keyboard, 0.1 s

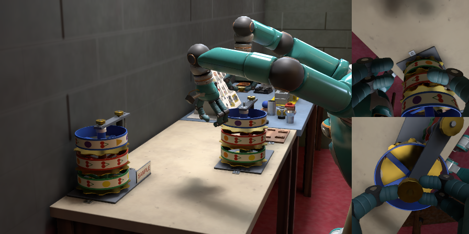R 237 328 1678, 0 100 1, 99 0 15, 20, tips 0 -21 129, 12 18 130, -12 15 130. L 118 393 1478, 21 97 16, -58 0 81, 41, tips 0 29 130, 12 -28 131, -12 -28 131. Base. Camera 597, 0 24 97, 100 1 0

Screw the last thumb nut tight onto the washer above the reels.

R> d3 f3 s10 q1 x15
